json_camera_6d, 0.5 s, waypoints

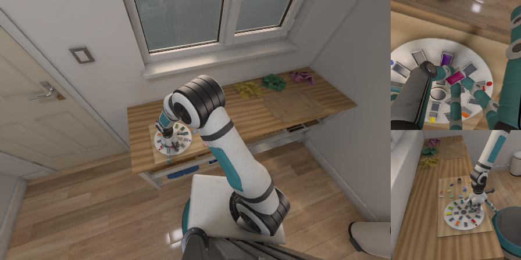R -156 105 908, 0 54 84, -93 -30 19, 19, tips 0 -18 147, 106 -34 135, 10 14 147, -10 14 147, -105 -34 135. Camera 886, 0 -54 -84
{"arm": {"position": [-0.156, 0.105, 0.908], "rotation": [-0.356, 0.787, -0.505, -0.935, -0.298, 0.194], "gripper": 0.019, "thumb": [0.000, -0.018, 0.147], "index": [0.106, -0.034, 0.135], "middle": [0.010, 0.014, 0.147], "ring": [-0.010, 0.014, 0.147], "little": [-0.105, -0.034, 0.135]}}

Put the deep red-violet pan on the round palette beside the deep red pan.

{"arm": {"position": [-0.183, 0.118, 0.915], "rotation": [-0.206, 0.824, -0.528, -0.978, -0.175, 0.110], "gripper": 0.004, "thumb": [0.000, -0.014, 0.145], "index": [0.106, -0.034, 0.135], "middle": [0.009, 0.011, 0.146], "ring": [-0.009, 0.012, 0.146], "little": [-0.105, -0.034, 0.135]}}
